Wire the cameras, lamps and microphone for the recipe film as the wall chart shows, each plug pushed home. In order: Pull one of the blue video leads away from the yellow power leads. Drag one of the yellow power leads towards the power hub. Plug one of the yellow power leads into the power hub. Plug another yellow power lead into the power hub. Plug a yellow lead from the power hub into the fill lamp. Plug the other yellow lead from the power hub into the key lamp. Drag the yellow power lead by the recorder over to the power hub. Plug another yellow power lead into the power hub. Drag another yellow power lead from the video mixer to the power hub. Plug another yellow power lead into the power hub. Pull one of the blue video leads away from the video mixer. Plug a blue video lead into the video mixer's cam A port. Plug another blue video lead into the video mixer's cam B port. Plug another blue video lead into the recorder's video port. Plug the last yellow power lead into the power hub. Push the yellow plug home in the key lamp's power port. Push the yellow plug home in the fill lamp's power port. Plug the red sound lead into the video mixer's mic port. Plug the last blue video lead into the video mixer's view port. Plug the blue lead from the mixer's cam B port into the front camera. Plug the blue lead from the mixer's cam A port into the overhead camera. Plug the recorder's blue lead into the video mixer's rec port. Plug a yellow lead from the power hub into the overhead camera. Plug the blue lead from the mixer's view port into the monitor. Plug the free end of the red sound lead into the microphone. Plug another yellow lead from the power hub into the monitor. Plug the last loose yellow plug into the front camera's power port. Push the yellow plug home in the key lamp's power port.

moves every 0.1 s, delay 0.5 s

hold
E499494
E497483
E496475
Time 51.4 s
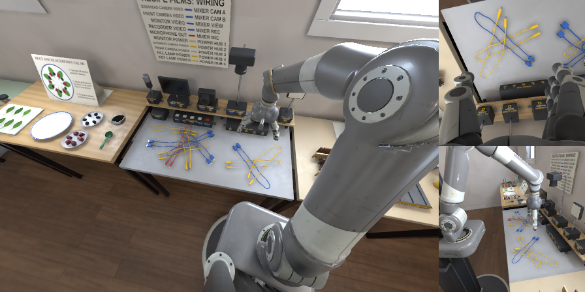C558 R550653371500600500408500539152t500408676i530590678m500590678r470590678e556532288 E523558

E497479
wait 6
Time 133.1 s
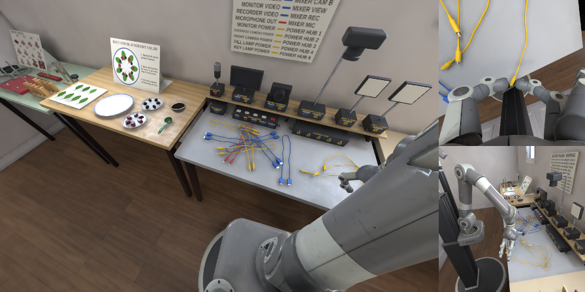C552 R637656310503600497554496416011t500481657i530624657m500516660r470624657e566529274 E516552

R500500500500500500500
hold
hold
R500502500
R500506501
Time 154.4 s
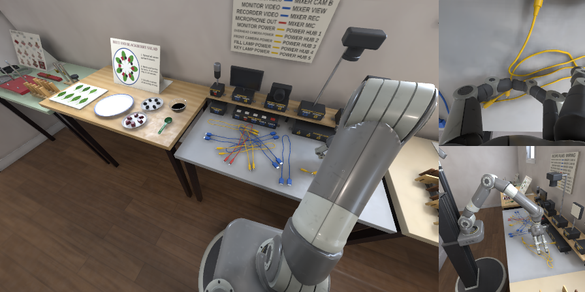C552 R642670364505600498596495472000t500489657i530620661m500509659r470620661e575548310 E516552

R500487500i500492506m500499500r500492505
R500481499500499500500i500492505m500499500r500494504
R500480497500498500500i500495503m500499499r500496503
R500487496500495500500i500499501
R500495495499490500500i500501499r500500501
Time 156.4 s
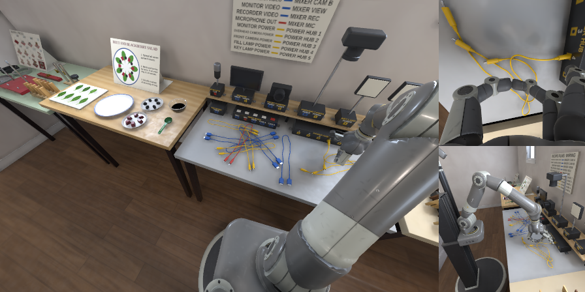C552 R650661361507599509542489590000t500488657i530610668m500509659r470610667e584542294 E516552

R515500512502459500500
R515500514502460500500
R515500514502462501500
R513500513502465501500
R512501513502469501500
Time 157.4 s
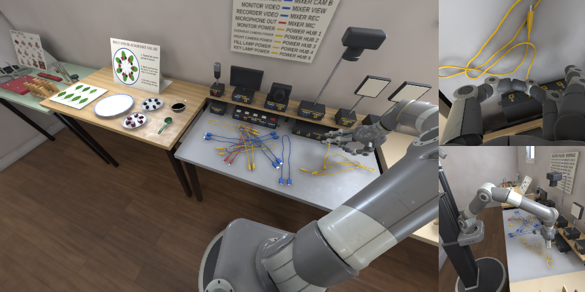C552 R664660373486598513413482546000t500488657i530610668m500509659r470611668e611561294 E516552

R501521503
R501519501m500498499
R500513500
R500506500
hold
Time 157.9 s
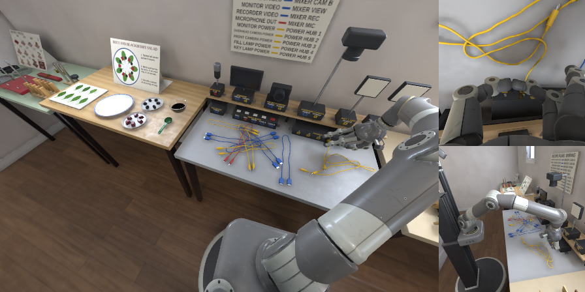C552 R667662377483598510405481523000t500488657i530610668m500509659r470611668e615570298 E516552

hold
hold
Rt500500499i500503498m500500499r500502499
Rt500496500i500509494m500504500r500508494
Rt500493501i500513490m500508501r500512490
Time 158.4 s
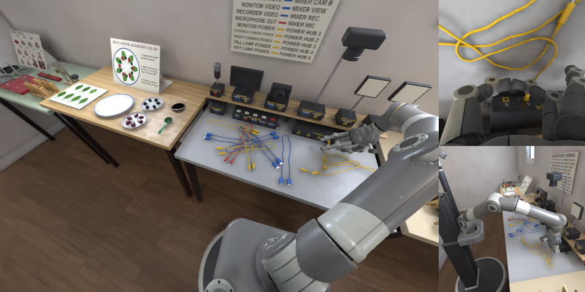C552 R668670378483598510405481523000t500488657i530610668m500509659r470611668e617574300 E516552

Rt500493501i500512490m500508501r500512490
Ri500507494
Rt500498500m500502500r500504497
hold
R500499500
R500493500
R500484500
R500478500
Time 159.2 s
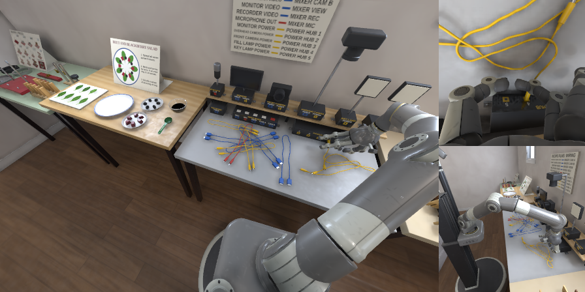C552 R668670378483598510404481523011t500482658i530623658m500516660r470623658e617573300 E516552

R500478500
R499486500
R500494500500499500500
hold
R500500500
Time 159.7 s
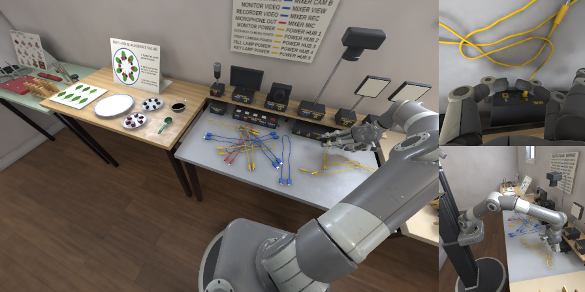C552 R668665378483598510404481523012t500481658i530625657m500517660r470625657e616572300 E516552

hold
R499500500500501500500
R499500500500502500500
R499500499500504500500
R498500498500508500500
R496500496499515500500
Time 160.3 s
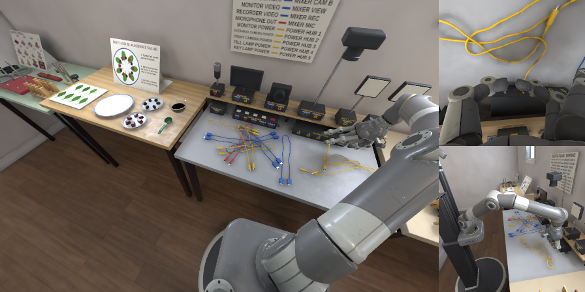C552 R668660378483598510404481522012t500481658i530625657m500517660r470625657e615570299 E516552

R493499495499522499500
R491499494499529499500
R489499493499535499500
R488500492499540499500
R486499492498543499500
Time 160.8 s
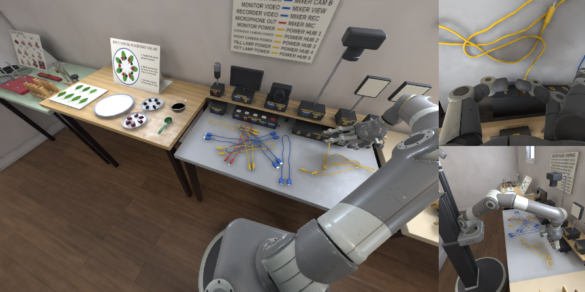C552 R667660377484598511406481529012t500481658i530625657m500517660r470625657e614568298 E516552

R486499491498543500500
R487500492498544500500
R487500492498545501500
R486499492498544501500
R487499492498544501500
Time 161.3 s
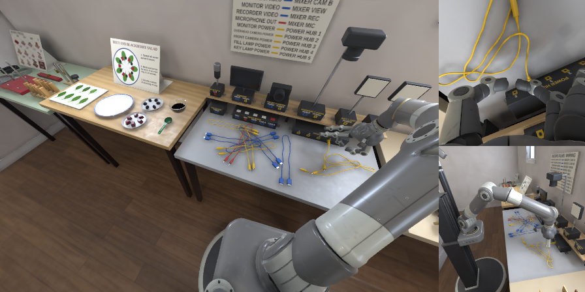C552 R661660374495599516446484583012t500481658i530625657m500517660r470625657e602554295 E516552

R487500492498546501500
R487500492498546502500
R486500492499547502500
R486500491499548502500
R486500492499549502500
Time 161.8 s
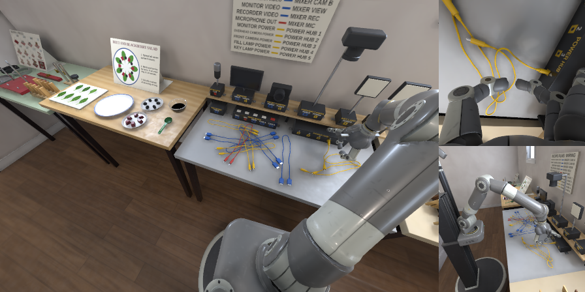C552 R655660369505599513520487597012t500481658i530625657m500517660r470625657e590547297 E516552

R487500492499547502500
R488500492500544502500
R489500493501540502500
R491500494501533501500
R493500495500527501500
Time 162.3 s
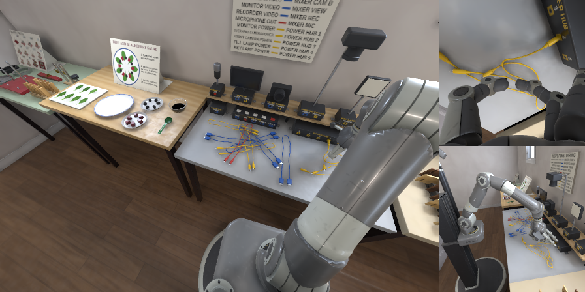C552 R648660364509600503590490543012t500481658i530625657m500517660r470625657e578544302 E516552

R495500497500519501500
R496501498500512501500
R498502498500507500500
hold
hold
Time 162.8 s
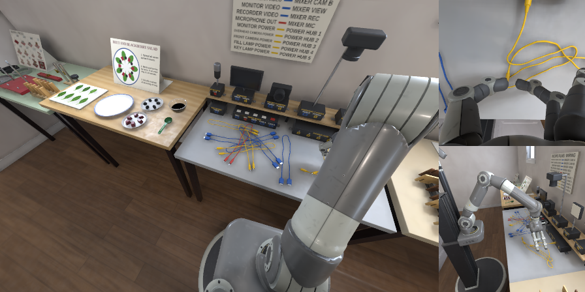C552 R641660360506600498593494465012t500481658i530625657m500517660r470625657e571544305 E516552

R500500500500500500500
hold
hold
R500502500500498500500
R500506499500497500500
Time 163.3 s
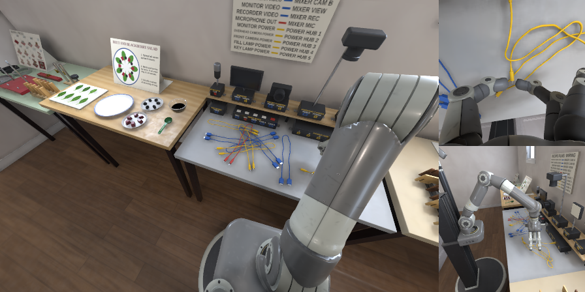C552 R640661359505600497583495445012t500481658i530625657m500517660r470625657e569544306 E516552

R500513499500495500500
R500519499500493500500
R501522499500493500500
R501523498500494500500
R500522499500496500500
R500520500
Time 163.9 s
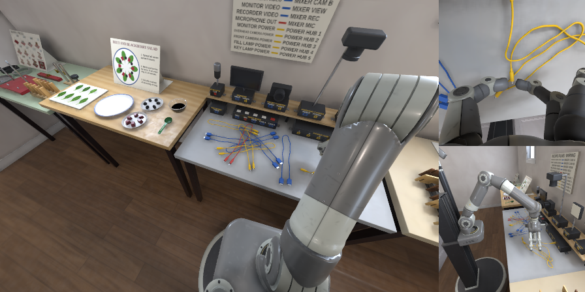C552 R640662359505600497584495447012t500481658i530625657m500517660r470625657e570544307 E516552

R500514500
R499508500
R499503500
hold
hold
